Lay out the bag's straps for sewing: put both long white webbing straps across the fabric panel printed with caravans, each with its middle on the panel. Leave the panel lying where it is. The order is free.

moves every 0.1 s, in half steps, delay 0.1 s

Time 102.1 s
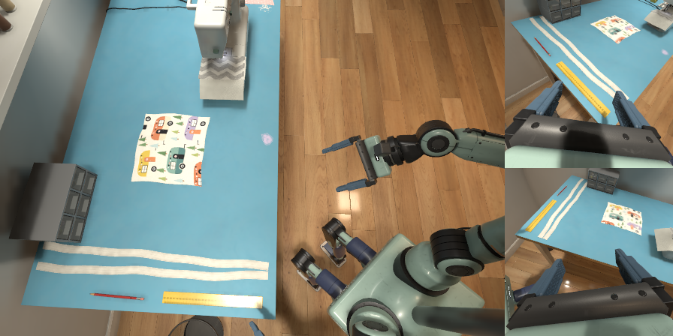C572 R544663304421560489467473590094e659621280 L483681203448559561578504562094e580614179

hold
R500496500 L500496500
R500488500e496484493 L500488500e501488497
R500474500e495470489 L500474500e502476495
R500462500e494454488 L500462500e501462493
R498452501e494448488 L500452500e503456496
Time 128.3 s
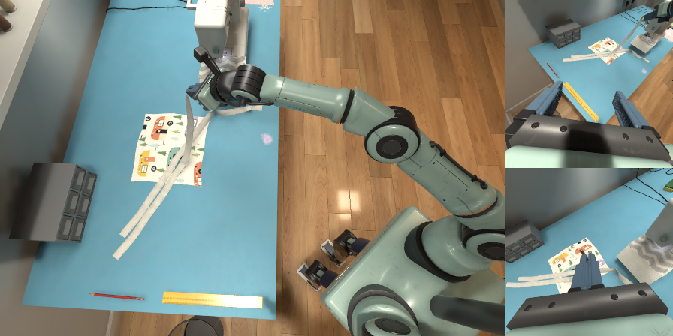C572 R451651356430562536546501589002e562617307 L483634203447559561578505562094e580570185

hold
hold
hold
hold
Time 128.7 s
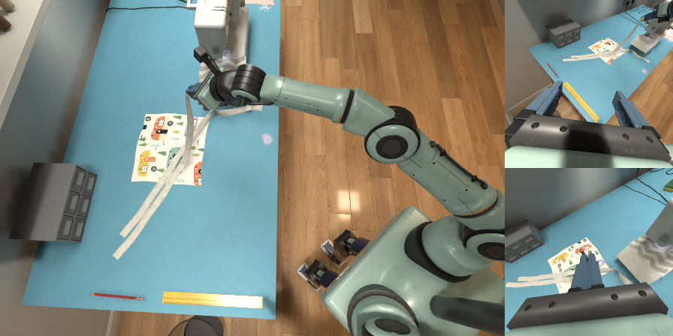C572 R451651356430562536546501589002e562617307 L483634203447559561578505562094e580570185

hold
hold
hold
hold
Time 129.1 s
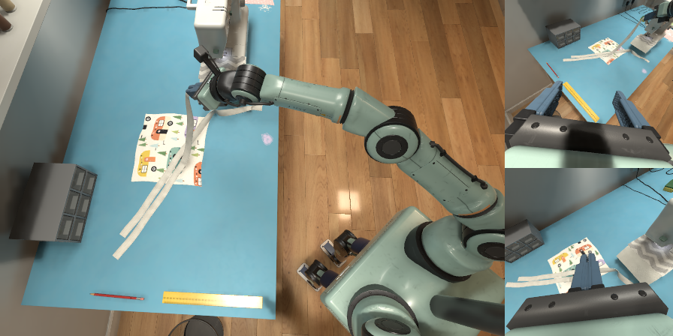C572 R451651356430562536546501589002e562617307 L483634203447559561578505562094e580570185

hold
hold
hold
hold
hold
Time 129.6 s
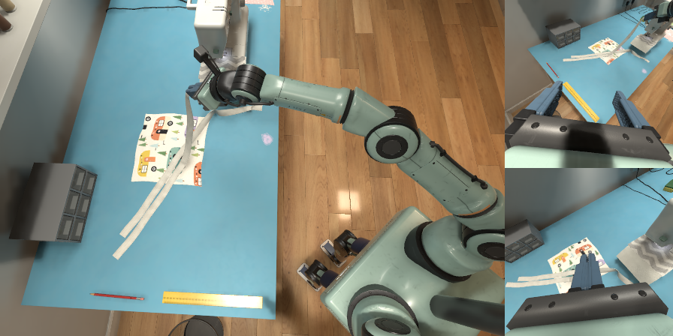C572 R451651356430562536546501589002e562617307 L483634203447559561578505562094e580570185

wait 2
R517528503501496497500
R534558510500492496500
R553588516499486494500e548472543
R560600517496484493500
R564606515496482493500
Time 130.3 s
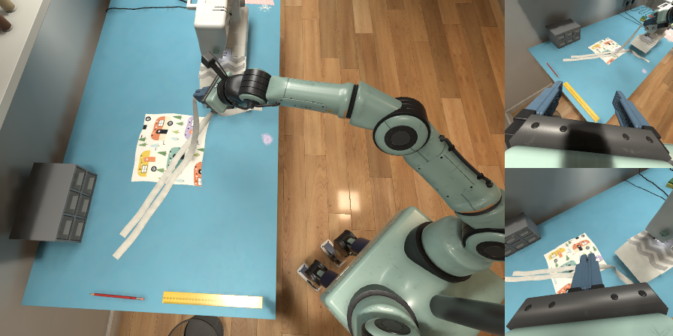C572 R457661358430564532541500591002e568613313 L483634203447559561578505562094e580570185

R564608515495482491500
R565608519498482492500
R563606522498482492500
R562606529498482492500
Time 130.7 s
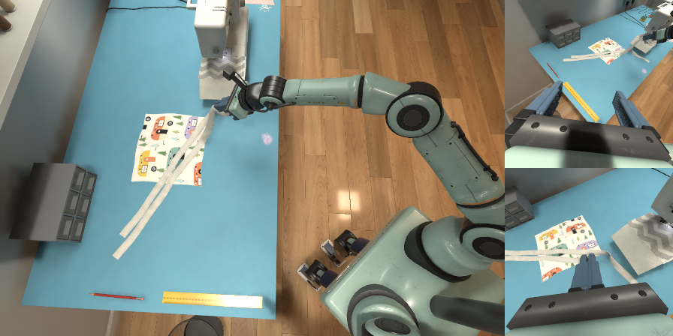C572 R469680361430568524531499595002e577617323 L483634203448559561578505562094e580570185

R560604535495482491500
R561602541496482493500
R560600544496482493500
R555594542499484494500
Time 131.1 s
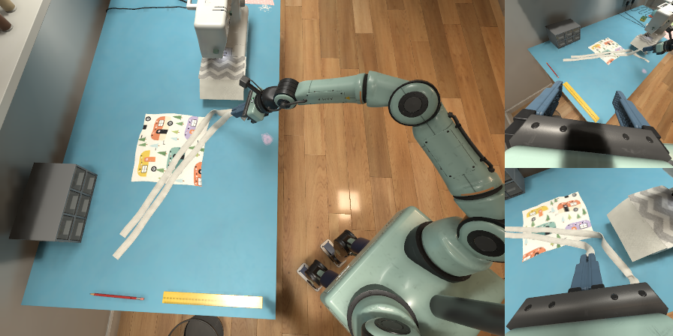C572 R480699367432571515521500598002e585631334 L483634203448559561578505562094e580570185

R548588538497486495500e526580525
R539574532498490496500e519566515
R531562527498494496500
R523550520501496497500
